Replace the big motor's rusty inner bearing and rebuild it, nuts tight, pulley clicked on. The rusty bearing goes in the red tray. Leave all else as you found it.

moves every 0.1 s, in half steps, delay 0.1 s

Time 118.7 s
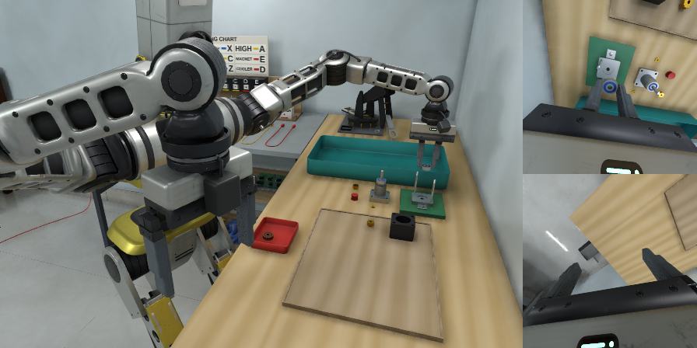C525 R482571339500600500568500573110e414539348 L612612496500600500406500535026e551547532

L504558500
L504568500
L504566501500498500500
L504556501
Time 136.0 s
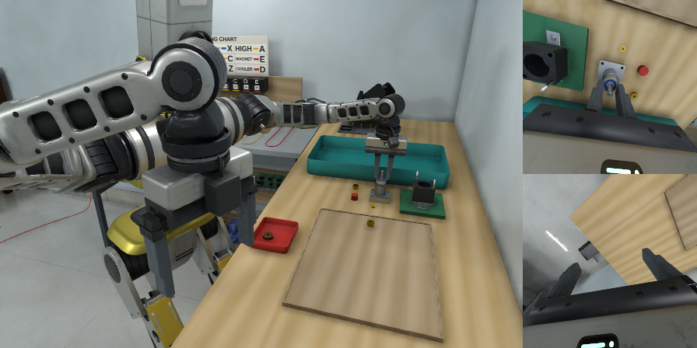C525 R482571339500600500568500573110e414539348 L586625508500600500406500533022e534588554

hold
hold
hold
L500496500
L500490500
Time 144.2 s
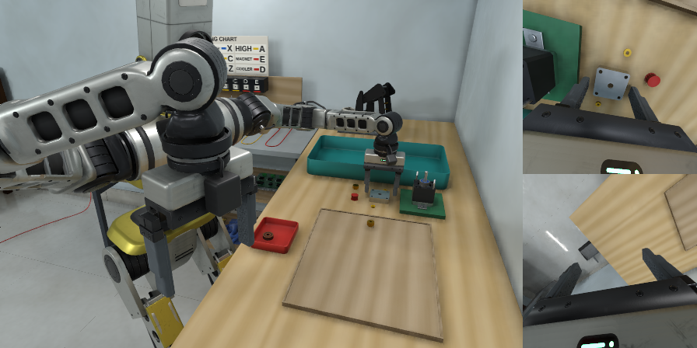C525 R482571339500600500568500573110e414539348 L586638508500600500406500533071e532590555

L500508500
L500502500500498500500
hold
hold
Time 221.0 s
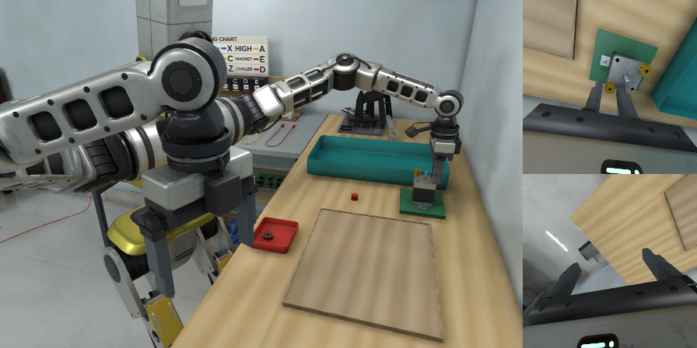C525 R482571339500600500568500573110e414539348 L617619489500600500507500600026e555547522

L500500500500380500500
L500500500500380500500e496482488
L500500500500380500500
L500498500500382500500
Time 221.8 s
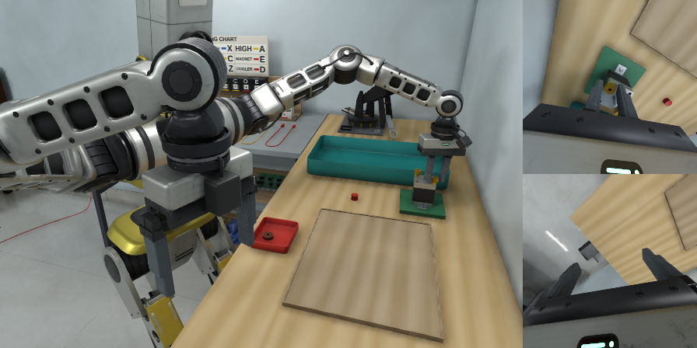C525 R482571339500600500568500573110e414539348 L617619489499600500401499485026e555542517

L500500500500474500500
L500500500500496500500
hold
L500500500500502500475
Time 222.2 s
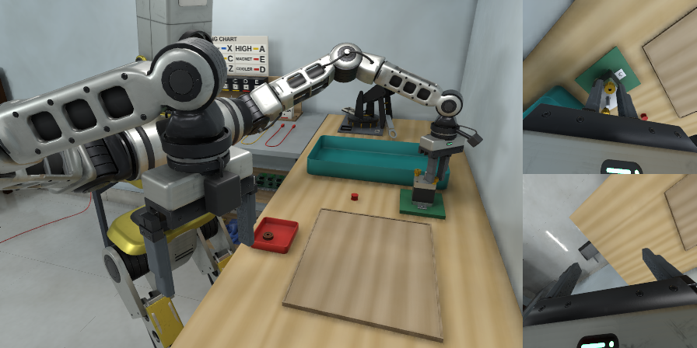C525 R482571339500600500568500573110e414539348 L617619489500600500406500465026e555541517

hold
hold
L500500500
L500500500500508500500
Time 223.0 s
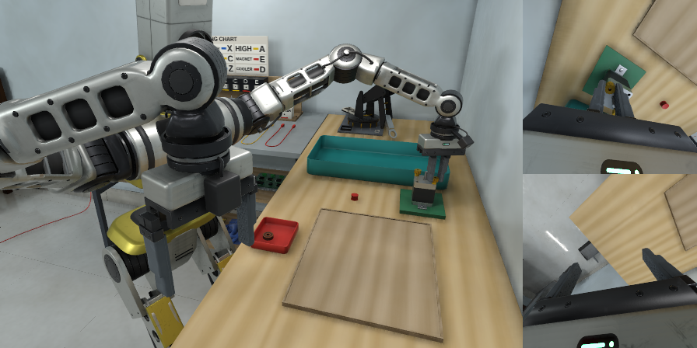C525 R482571339500600500568500573110e414539348 L617619489500600500403500522017e555543519

L500500500500620500500
L500500500500620500500
L500500500500620500500
L500500500500620500500
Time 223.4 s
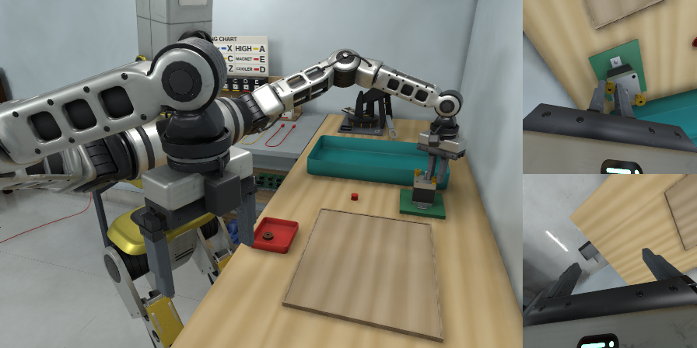C525 R482571339500600500568500573110e414539348 L617619489500600500457500590017e555546522

L500500500500620500500
L500500500500620500500
L500500500500620500500
L501500498500620500500
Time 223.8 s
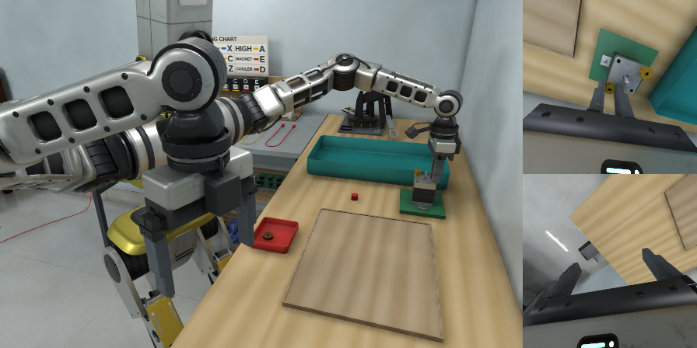C525 R482571339500600500568500573110e414539348 L617619489500600500534500594017e555548523

L501500498500620500500
L500500500500620500500
L500498500500620500500
L501498498500620500500
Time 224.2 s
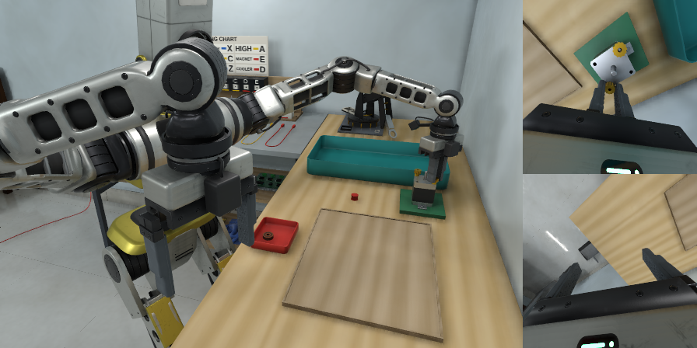C525 R482571339500600500568500573110e414539348 L617619489500600500595500532017e555551525

L501498498500620500500
L501498498500620500500
L500498500500620500500
L500498500500620500500
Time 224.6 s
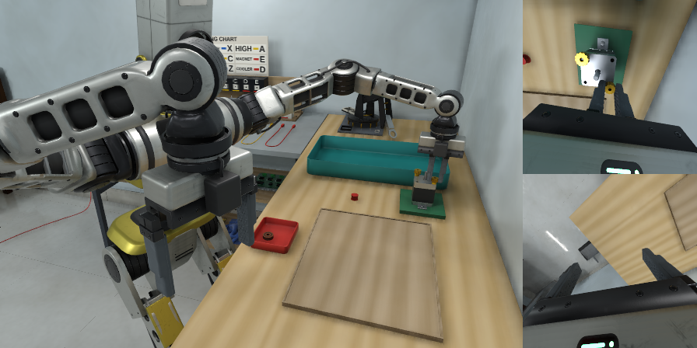C525 R482571339500600500568500573110e414539348 L617619489500600500578500437017e556553525

L500498500500622500500
L498498499500614500500
L498498499500572500500
L500500500500528500500
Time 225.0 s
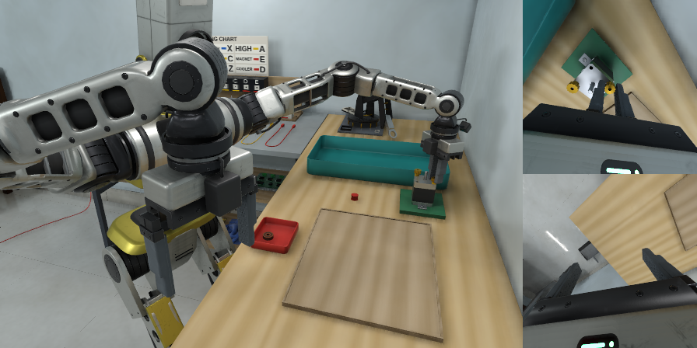C525 R482571339500600500568500573110e414539348 L617619489500600500518500402018e556553526

hold
hold
L500500500500500500515
hold
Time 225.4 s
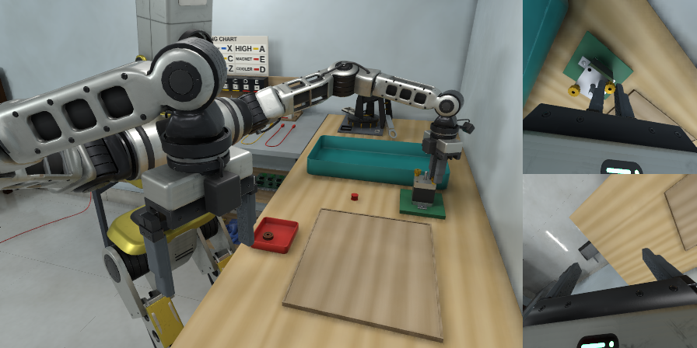C525 R482571339500600500568500573110e414539348 L617619489500600500513500401018e556554526

hold
L500500500
L500498500
L500488500500494500500
L500472500500486500500
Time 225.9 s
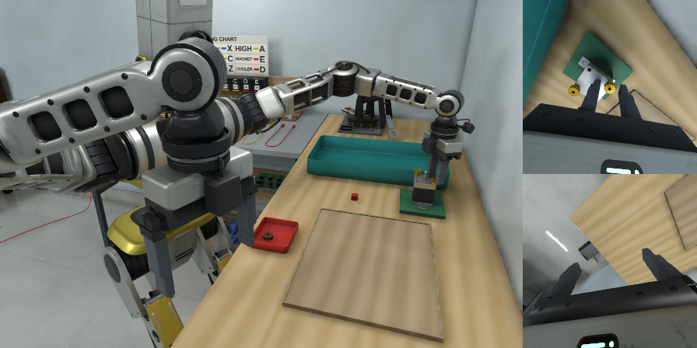C525 R482571339500600500568500573110e414539348 L617619489500600500513500401033e556554525

L497450501500478500500
L495432502500474500500
L480432507500472500500
L462446515500472500500
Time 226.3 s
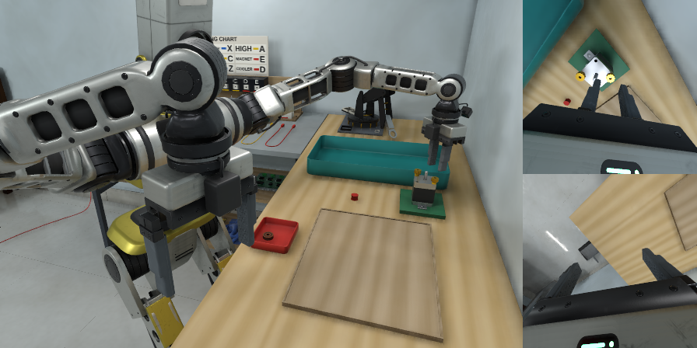C525 R482571339500600500568500573110e414539348 L616607489500600500530500404033e555550526

L438468525500472500500
L421490531500474500500
L411512533501474503500
L409528535501472503500
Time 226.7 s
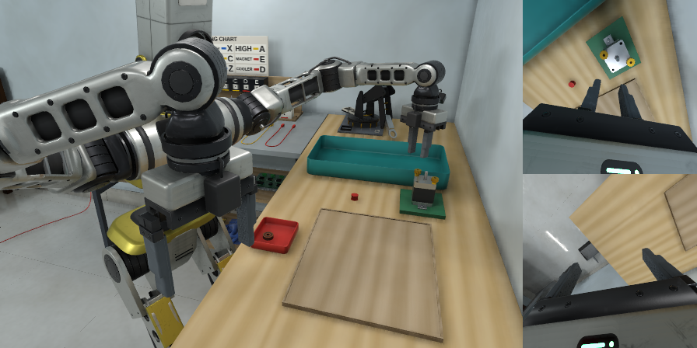C525 R482571339500600500568500573110e414539348 L602601495501600499548499413033e548554539

L411540533500472500500
L416548531500472500500
L420558528501472503500e449604529
L424566528501472503500e440570532
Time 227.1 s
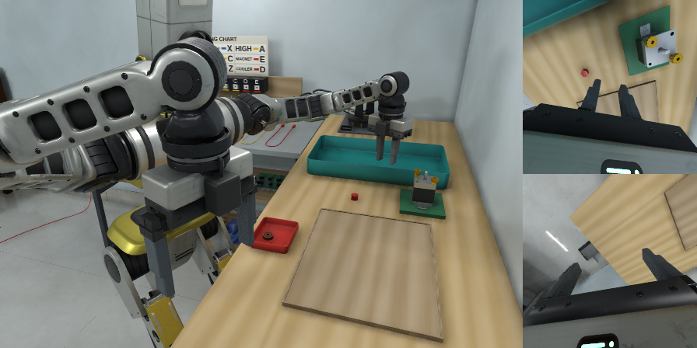C525 R482571339500600500568500573110e414539348 L583610501502600499566498425033e540581550

L432572529501474503500e434546536
L443572524501474503500e436526535
L459566516501472503500e448520527
L475558509500472500500e465518512
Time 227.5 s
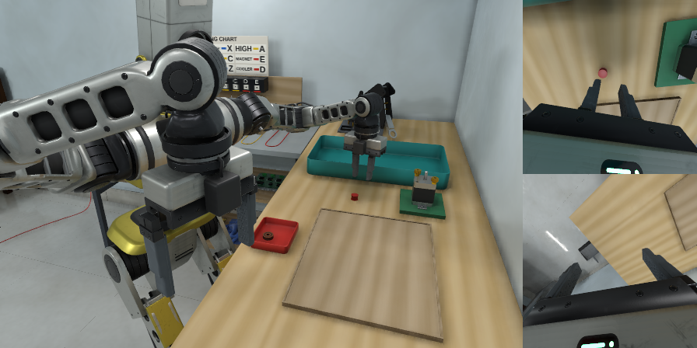C525 R482571339500600500568500573110e414539348 L569625506500600500580500440033e526593558

L487544506500480500500
L494530504500486500500
L497516501
hold
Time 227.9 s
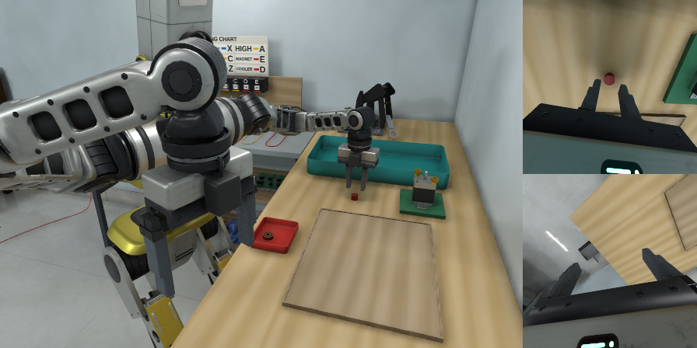C525 R482571339500600500568500573110e414539348 L567634508501600500588499452033e520596560

hold
hold
L500512500
L499524502
L499530502
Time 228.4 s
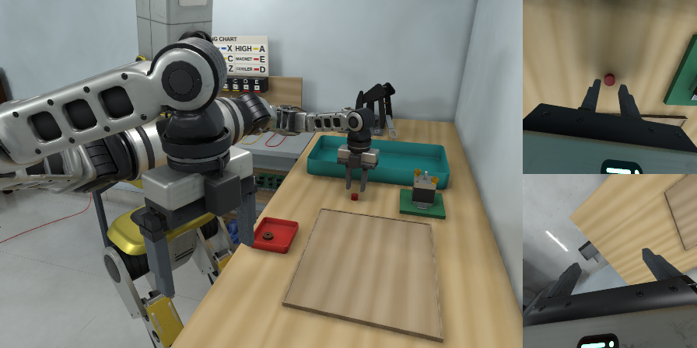C525 R482571339500600500568500573110e414539348 L567635507501600500588499452033e519596560

L501530503
L499520502
L500508500
hold
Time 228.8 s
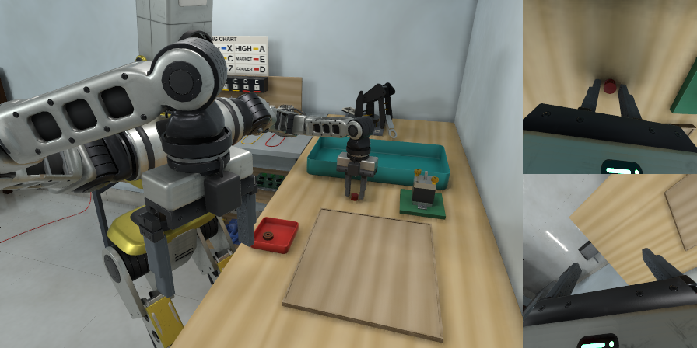C525 R482571339500600500568500573110e414539348 L567641508501600500588499452033e518597560

hold
hold
L500500500500498500467
hold
hold
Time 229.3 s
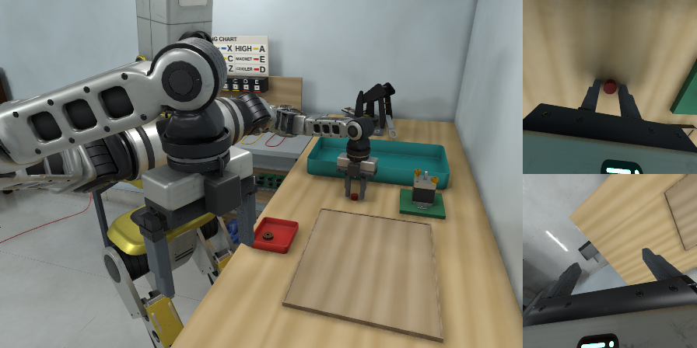C525 R482571339500600500568500573110e414539348 L567641508501600500588499453021e518597560

hold
L500496500500496500500
L502488501500488500500
L507474499499478502500
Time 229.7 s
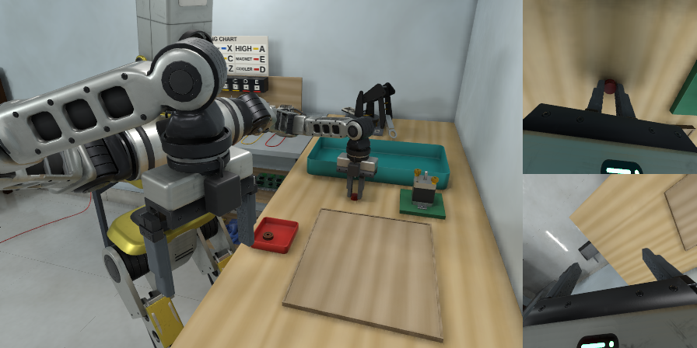C525 R482571339500600500568500573110e414539348 L567640508501600500589499455020e518597560

L517460494499470502500
L534448490502466501500
L553440487502464501500
L568438482500464500500
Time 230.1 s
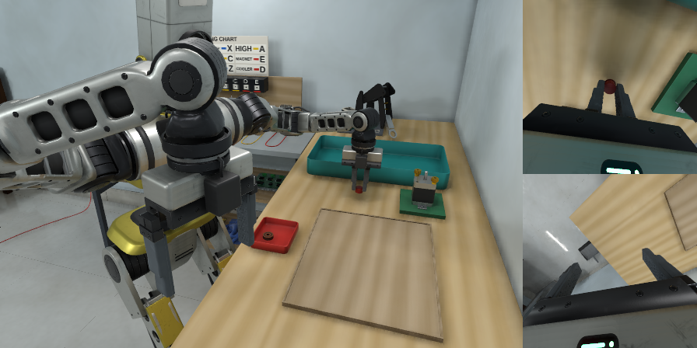C525 R482571339500600500568500573110e414539348 L572631506500600500597500476020e527592557

L579438480500464500500
L586440478500464500500
L589446477499464497500
L591452476499466497500
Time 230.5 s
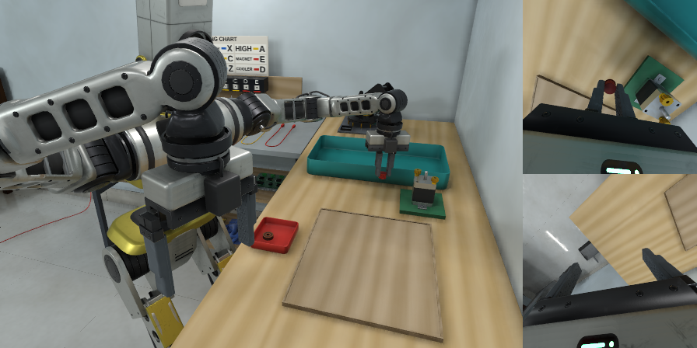C525 R482571339500600500568500573110e414539348 L587619503499600500600501500020e538580552

L591458476500466500500
L584468478500464500500e541418435
L572484481499464497500
L550502488499470497500
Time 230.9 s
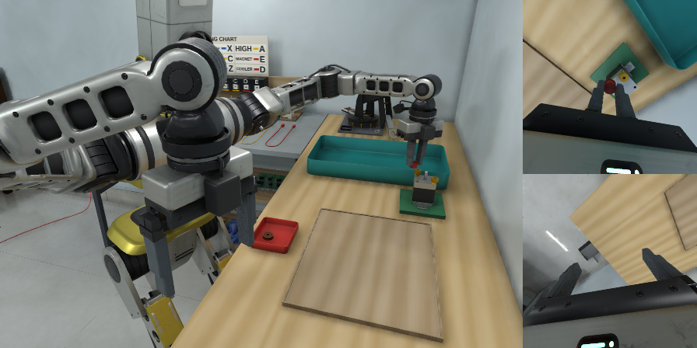C525 R482571339500600500568500573110e414539348 L607610498499600500596501527020e549558540

L524514494500478500500
L507520499500486500500
hold
hold
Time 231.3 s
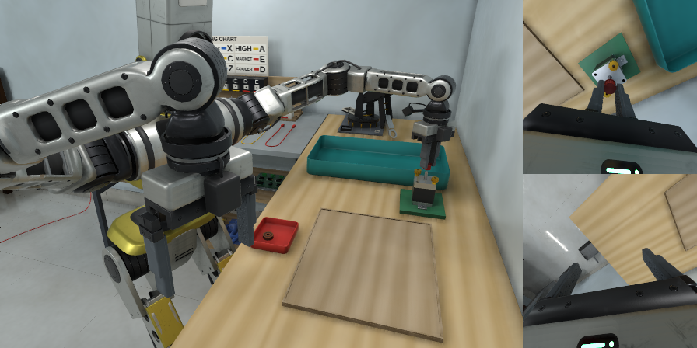C525 R482571339500600500568500573110e414539348 L614611496500600500590500544020e552555533

hold
hold
L500502500
hold
hold
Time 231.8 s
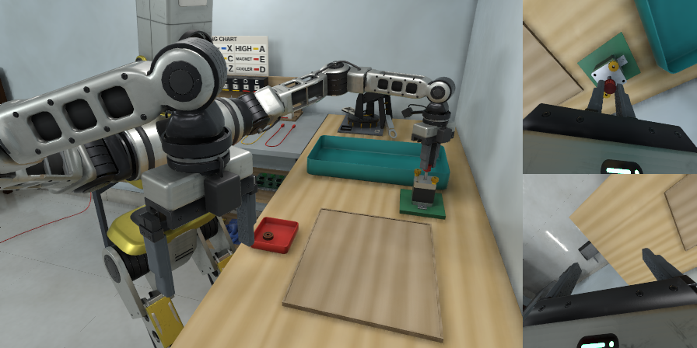C525 R482571339500600500568500573110e414539348 L614612496500600500590500544020e552555534

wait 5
L498500499
L499502497
L500504500
L500508500
L500510500
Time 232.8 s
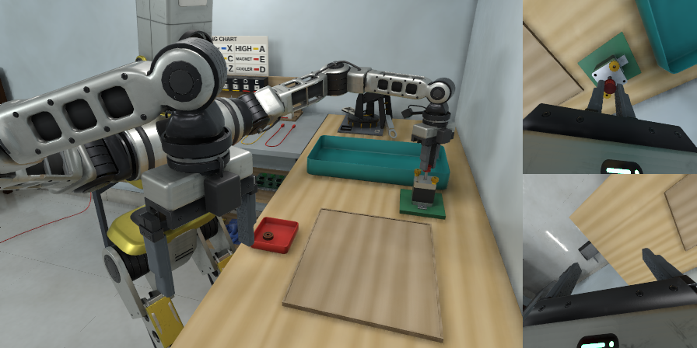C525 R482571339500600500568500573110e414539348 L614612496500600500590500544020e552555534

L500512500
L500512500
L500512500
L500510500
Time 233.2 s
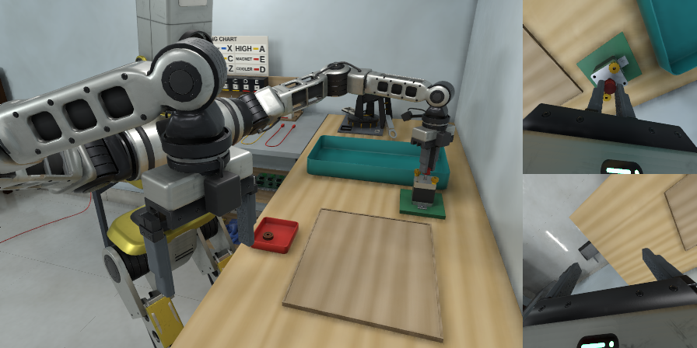C525 R482571339500600500568500573110e414539348 L614615496500600500590500544020e552556534

L500508500
L500506500
hold
hold
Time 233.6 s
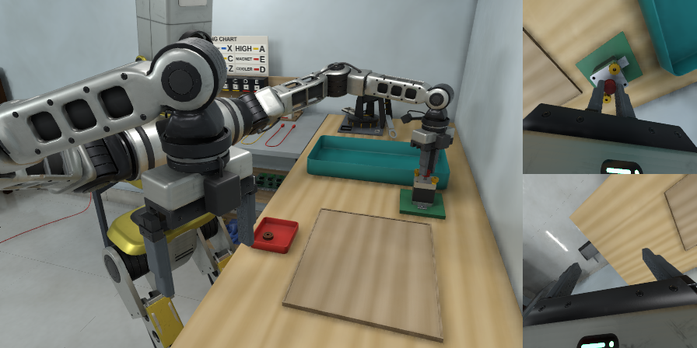C525 R482571339500600500568500573110e414539348 L614616496500600500590500544020e552556534

L500500500
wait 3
L500500500500500500525
hold
hold
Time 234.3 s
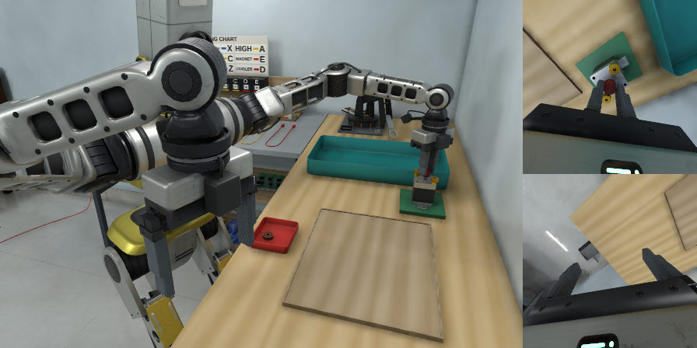C525 R482571339500600500568500573110e414539348 L614616496500600500590500544038e552556534

hold
L500496500
L500488500
L496474500
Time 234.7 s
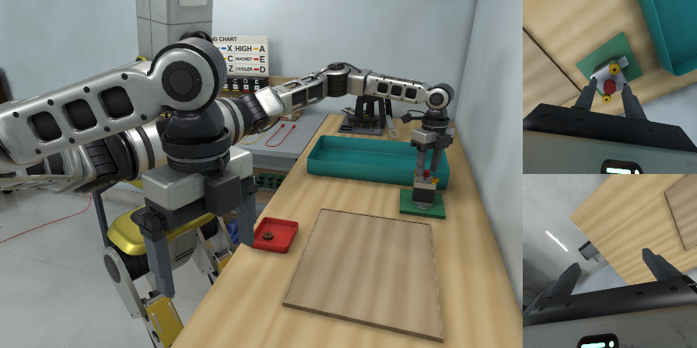C525 R482571339500600500568500573110e414539348 L614616496500600500590500544045e552556534

L489452500
L476436501
L452432500
L435440500
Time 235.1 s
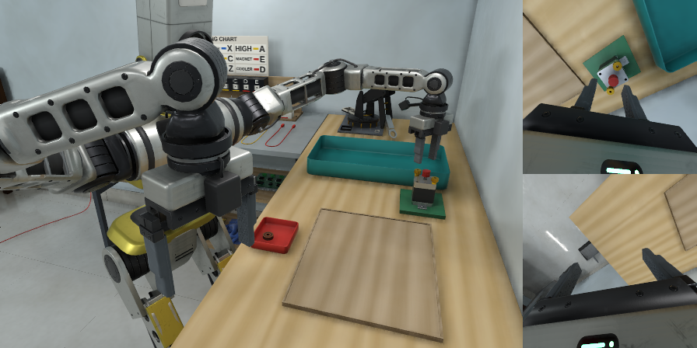C525 R482571339500600500568500573110e414539348 L608603496500600500590500544045e549555538

L433452501
L441466502
L456480502
L470490501
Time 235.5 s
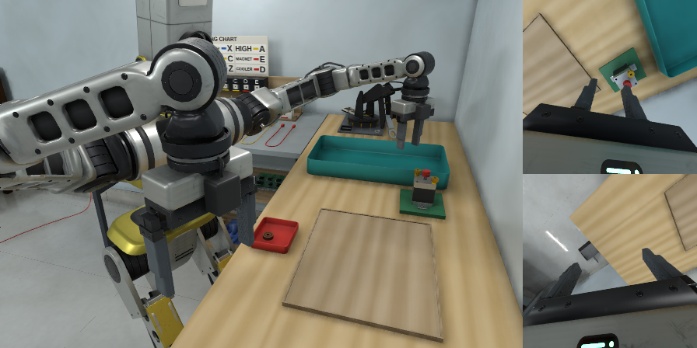C525 R482571339500600500568500573110e414539348 L596595496501600500590500544045e546559544

L485496500
hold
hold
hold
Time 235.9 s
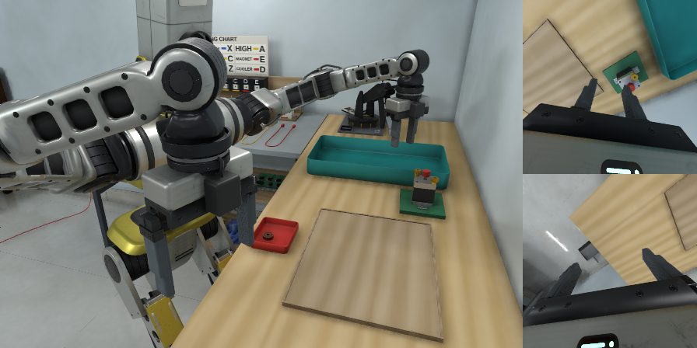C525 R482571339500600500568500573110e414539348 L593594496500600500590500544045e545561545

hold
hold
hold
hold
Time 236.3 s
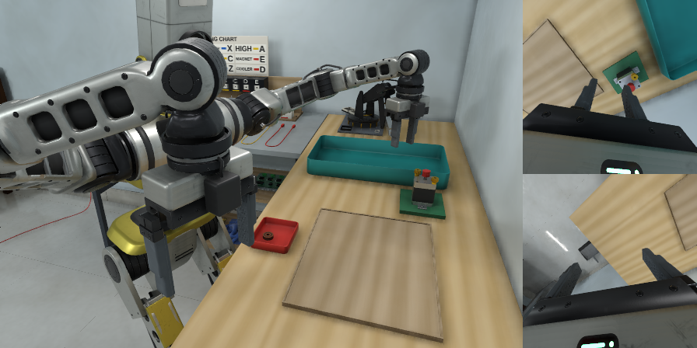C525 R482571339500600500568500573110e414539348 L593594496500600500590500544045e545561545

hold
hold
hold
hold
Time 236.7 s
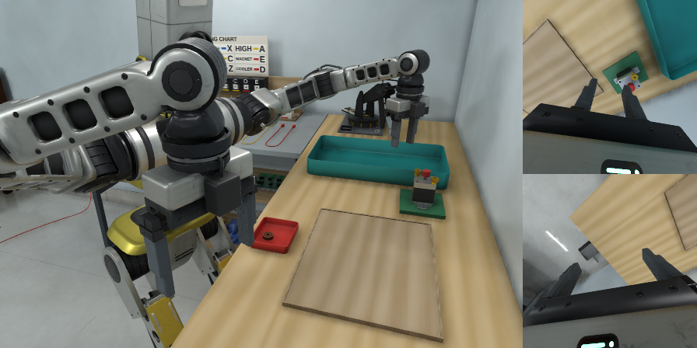C525 R482571339500600500568500573110e414539348 L593594496500600500590500544045e545561545

done
